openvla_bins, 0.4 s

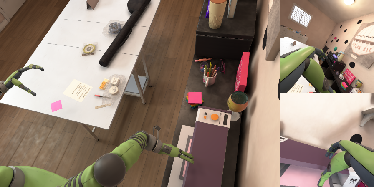R 221 323 1140, 61 46 65, 67 13 -73, 80, tips 15 -6 144, 24 88 144, 6 90 143. L -526 -61 1133, 97 19 16, -14 95 -27, 118, tips 15 27 141, 23 -110 144, 6 -110 144. Camera 1326, -17 -52 -84

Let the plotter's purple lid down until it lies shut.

74 107 101 128 128 128 173 128 128 128 128 128 128 128 127 128 128 128 128 128 128 128 255 128 128 128 128 128 128 128 128 128
